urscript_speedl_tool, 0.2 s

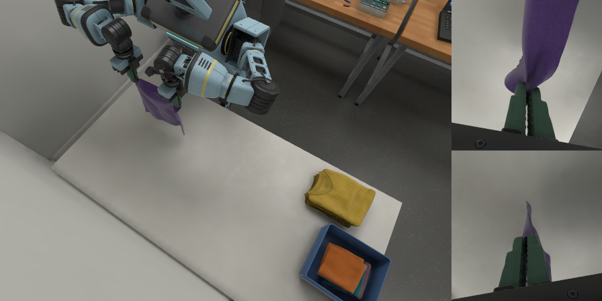R -360 819 687, -4 100 -6, 55 7 83, 4. L -178 820 570, -2 100 -5, 55 5 84, 5. Base. Camera 1898, 1 91 41, 100 -1 0

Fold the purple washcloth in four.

speedl(in_tool([0.000, 0.000, 0.000, 0.00, 0.00, 0.00]), a=5) # right
rq_move(255) # right
speedl(in_tool([0.000, 0.000, 0.000, 0.00, 0.00, 0.00]), a=5) # left
rq_move(255) # left
set_base([-0.009, 0.087, 0.00])
